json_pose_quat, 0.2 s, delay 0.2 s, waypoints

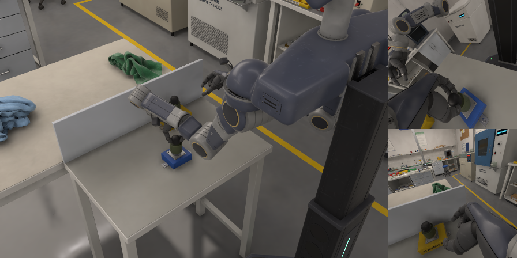R 605 -104 174, 42 58 -70, 81 -59 0, 29, tips 15 16 124, 15 77 125, 7 44 74, -10 40 66, -22 39 59. L 496 127 107, 1 0 -100, 38 92 0, 26, tips 17 -26 124, 24 -66 125, 6 -67 125, -10 -42 56, -22 -41 51. Base. Camera -431 804 1119, 59 -49 -64, -64 -77 0
{"right": {"position": [0.605, -0.104, 0.174], "rotation": [0.177, -0.820, -0.418, -0.347], "gripper": 0.029, "thumb": [0.015, 0.016, 0.124], "index": [0.015, 0.077, 0.125], "middle": [0.007, 0.044, 0.074], "ring": [-0.010, 0.040, 0.066], "little": [-0.022, 0.039, 0.059]}, "left": {"position": [0.496, 0.127, 0.107], "rotation": [0.003, 0.194, 0.981, 0.000], "gripper": 0.026, "thumb": [0.017, -0.026, 0.124], "index": [0.024, -0.066, 0.125], "middle": [0.006, -0.067, 0.125], "ring": [-0.010, -0.042, 0.056], "little": [-0.022, -0.041, 0.051]}, "base": [0.000, 0.000, 0.000]}

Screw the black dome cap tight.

{"right": {"rotation": [0.180, -0.817, -0.424, -0.346], "ring": [-0.010, 0.039, 0.065], "little": [-0.021, 0.039, 0.058]}, "left": {"position": [0.496, 0.127, 0.108], "rotation": [0.000, 0.492, 0.871, 0.000], "gripper": 0.011, "thumb": [0.015, -0.048, 0.117], "index": [0.023, -0.056, 0.122], "middle": [0.006, -0.057, 0.121], "ring": [-0.011, -0.042, 0.056], "little": [-0.021, -0.041, 0.051]}}
